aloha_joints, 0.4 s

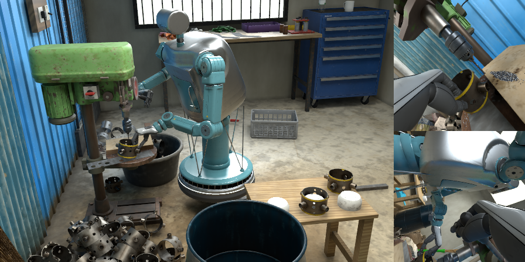R joints -30 41 24 118 -39 77 39, 313 -247 208, 48 72 -51, -29 67 68, 0, tips 14 52 120, 23 45 124, 4 47 125. L joints 30 10 -71 101 -52 -65 73, 476 -44 62, 46 -8 -88, -87 16 -47, 1, tips 14 -36 124, 21 -48 125, 4 -55 125. Torso joints 46. Base. Camera 1140 1700 897, -47 -79 -38, -85 52 -4
[0.517, 0.174, -1.231, 1.765, -0.913, -1.141, 1.274, 0.01, 0.014, -0.036, 0.124, 0.021, -0.048, 0.125, 0.004, -0.055, 0.125, -0.528, 0.723, 0.424, 2.056, -0.683, 1.342, 0.673, 0.00, 0.014, 0.052, 0.120, 0.023, 0.045, 0.124, 0.004, 0.047, 0.125, 0.046, 0.000, 0.000, 0.000]

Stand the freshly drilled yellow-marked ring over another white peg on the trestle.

[0.477, 0.018, -1.221, 1.632, -1.058, -1.291, 1.365, 0.00, 0.019, -0.056, 0.117, 0.020, -0.043, 0.122, 0.004, -0.052, 0.123, -0.534, 0.730, 0.437, 2.049, -0.668, 1.361, 0.677, 0.00, 0.020, 0.060, 0.117, 0.019, 0.035, 0.119, 0.005, 0.042, 0.122, 0.046, 0.000, 0.000, 0.000]
